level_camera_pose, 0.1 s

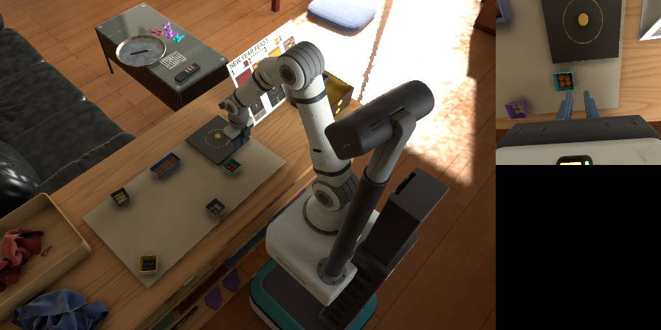R -34 1164 944, 0 100 1, 68 -1 73, 21. Base. Camera 1308, 0 81 59, 100 0 0
R492791486500600501568499573021 B500500500

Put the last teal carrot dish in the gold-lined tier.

R486800480499600501568500573021
